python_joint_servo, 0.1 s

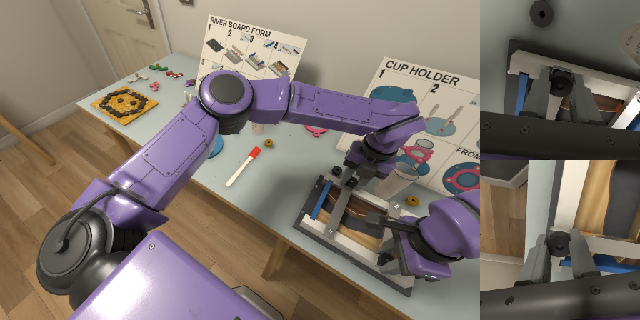R joints 113 54 71 130 70 99 -69, 378 -160 65, 0 -1 -100, 93 35 0, 27. L joints 105 4 72 69 82 96 37, 538 -40 66, 0 -1 -100, 9 -100 1, 28. Torso joints 686. Base. Head 34 52. Camera 112 42 545, 51 35 -78, 56 -83 0
right.servo_j([1.975, 0.948, 1.237, 2.265, 1.220, 1.722, -1.196])
right.gripper.move(0.027)
left.servo_j([1.836, 0.070, 1.262, 1.204, 1.425, 1.681, 0.644])
left.gripper.move(0.028)
torso.move(0.686)
base.move(0.000, 0.000, 0.000)
head.move(0.600, 0.900)

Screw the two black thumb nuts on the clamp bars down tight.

right.servo_j([1.909, 0.960, 1.300, 2.260, 1.182, 1.766, -0.552])
right.gripper.move(0.000)
left.servo_j([1.846, 0.060, 1.243, 1.195, 1.448, 1.674, -0.024])
left.gripper.move(0.000)
